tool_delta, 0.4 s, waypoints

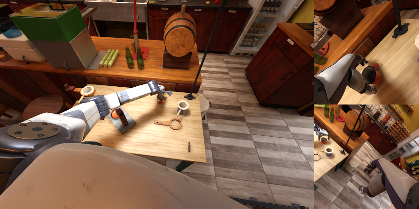R 504 251 232, 0 100 0, -3 0 100, 46, tips 15 16 124, 24 77 125, 7 77 125, -10 40 66, -22 40 59. L 25 700 570, 0 100 0, -34 0 -94, 82, tips 15 1 125, 24 -96 126, 6 -96 125, -10 -40 66, -21 -39 59. Base. Camera 1560, 0 82 58, 100 0 0

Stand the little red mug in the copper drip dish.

R500500500t500500500i500500500m500500500r500502498l501500500 L500500510500500500489t500496500i500505500m500506500r500500500l501500500 B500500500
